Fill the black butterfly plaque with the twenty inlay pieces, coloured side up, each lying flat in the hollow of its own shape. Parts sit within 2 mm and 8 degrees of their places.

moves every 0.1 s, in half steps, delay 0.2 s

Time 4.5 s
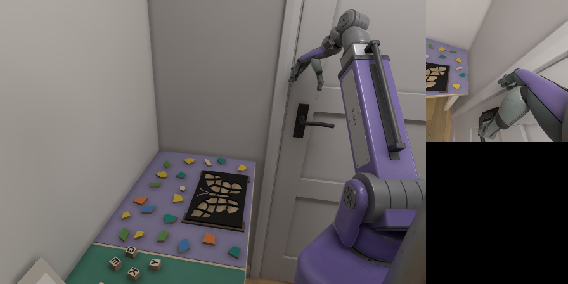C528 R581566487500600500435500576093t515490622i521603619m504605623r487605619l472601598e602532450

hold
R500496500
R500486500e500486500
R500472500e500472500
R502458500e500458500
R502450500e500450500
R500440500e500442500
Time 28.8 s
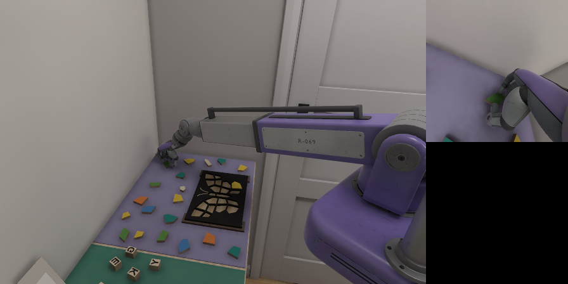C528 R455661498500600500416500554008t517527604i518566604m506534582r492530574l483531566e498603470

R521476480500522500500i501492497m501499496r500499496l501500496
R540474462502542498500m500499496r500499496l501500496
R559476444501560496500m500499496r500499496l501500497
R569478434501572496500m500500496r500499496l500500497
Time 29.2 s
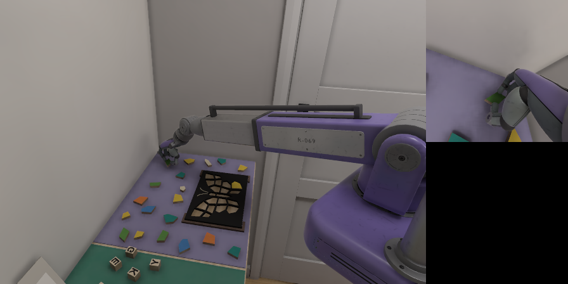C528 R458657496500600500422501562007t518527604i518567605m507532577r492529569l483531561e499600467

R571482432501574496500
R571486432501574496500
R573488432501578496500m500500497r500501498
R571488434503576495500
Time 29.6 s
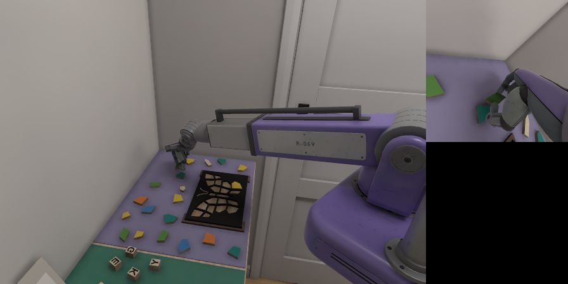C528 R471653483502600499460502591007t518527605i518566605m507532572r492528566l483531557e504596448

R571490434503576495500
R573492432503576493500
R573494432503576493500
R573496432503578493500
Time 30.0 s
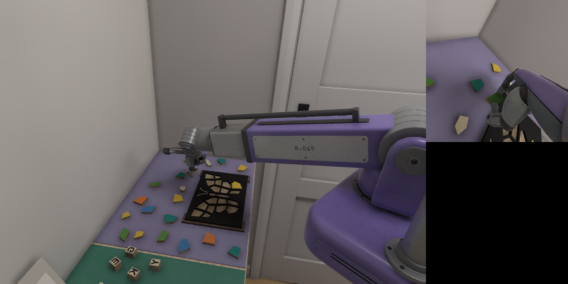C528 R485651470503600500511500599007t518527605i518566605m507532570r492529564l483531557e505594431

R573498434501576494500
R573498432501576494500
R573500432503576493500
R572502430503578493500
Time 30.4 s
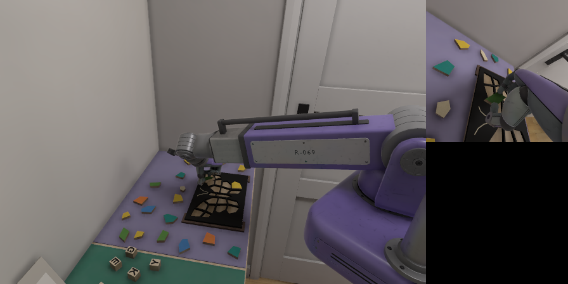C528 R500650457506600500559497580007t518527605i518566605m507532570r492529564l483531557e505594422

R571504432503576495500
R564508439503568495500
R557512447503560495500
R540514462501542496500
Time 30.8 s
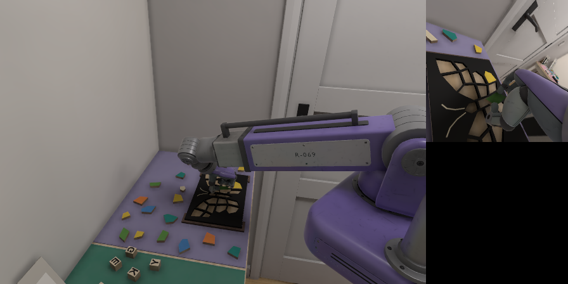C528 R514651443508600500591493540007t518527605i518566605m507532570r492529564l483531557e507595419

R523512480499524496500
R511510492498510498500
hold
R502502500
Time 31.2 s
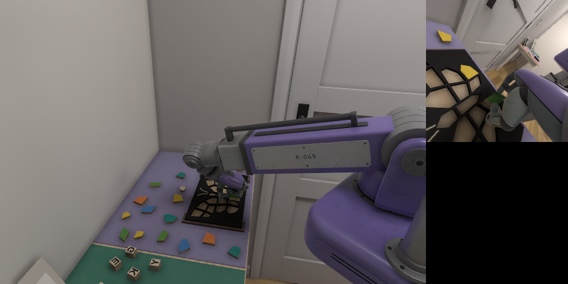C528 R521653437510599500598490515007t518527605i518566605m507532570r492529564l483531557e510598418

hold
hold
hold
R502500502t499505498i502492496r499500498
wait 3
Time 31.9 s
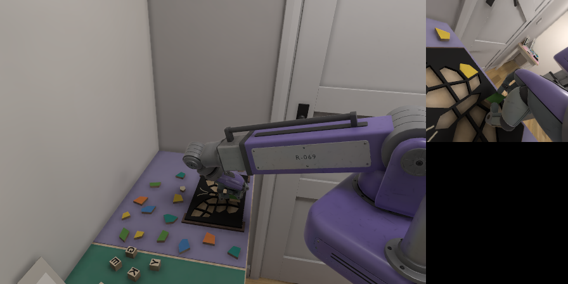C528 R521654437510599499598490515007t518527605i518566605m507532570r492529564l483531557e510598419

R502506500498498498500
R502512500498496498500
R502512502498496498500
R500508502
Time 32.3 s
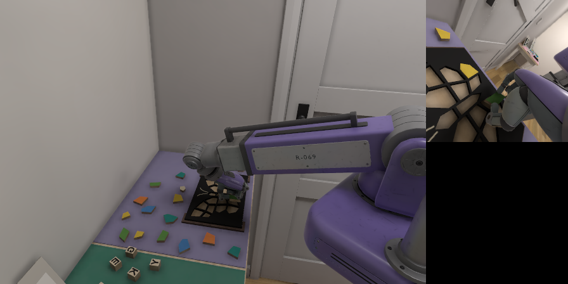C528 R521655437510599499598490515007t517527605i519566605m507532570r492528564l483531556e510599419

R501504504
R499502506
R499500504504500501500
R496500503508500501500
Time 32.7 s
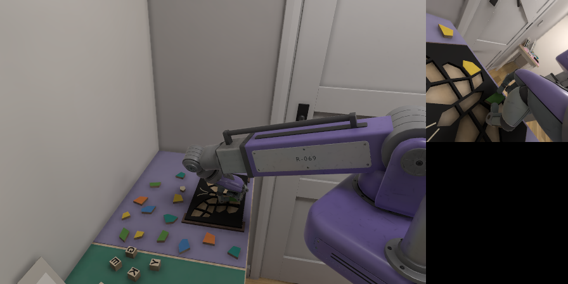C528 R521657437511599498598489517007t517527605i519566605m507532570r492528564l483531556e510601419

R500502500511500504500
R502504500510500508500
hold
R502500502503500504500
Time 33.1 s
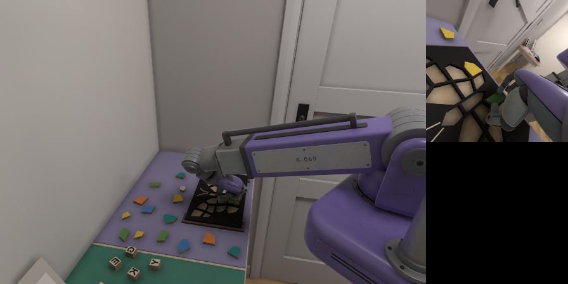C528 R520657438510599502598489517007t517527605i519566605m507532570r492528564l483531556e509601418

hold
hold
R502500500t500503498i501494497r500500499
R502500500500500502500t500501499i500498499
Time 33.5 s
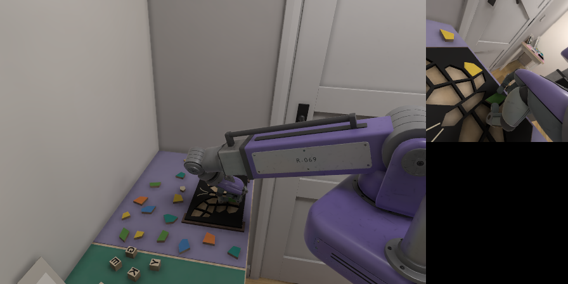C528 R520658438507600505598492516007t517527605i519566605m507532570r492528564l483531556e511601417

Rt500499500i500501500r499500500
R502496500r499500500
R502488500t500498500i500501500r500500499
R500482500500498500500t499497500i499504500m500501505r500500503l500500503
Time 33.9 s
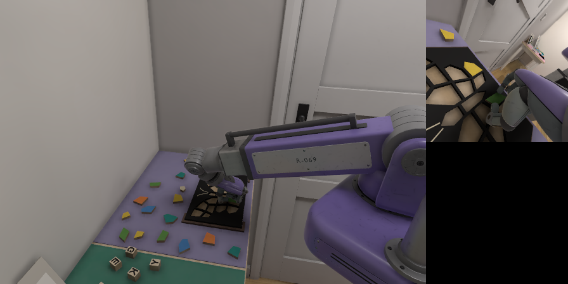C528 R520658438506600506598493516007t517527605i518567605m507532570r492528564l483531556e512601417

R490478500500490500500t500496500i499506500m500502510r500499505l500500505
R473476497500480500500i499505500m499503513r500502509l500501510
R443478490498462498500m499503510r500501506l500501506
R416482485496444499500m499502507r500501504
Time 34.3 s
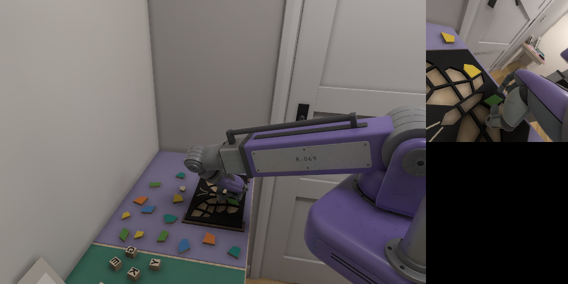C528 R519655438506600506598493519012t516524605i518570605m507533574r492528567l482530559e511598416

R401486482494434499500r500501503l500500505
R397490482494430501500m500501503r500501503l500500505
R395494483494428501500
R395498483494430501500r499501502l500501502
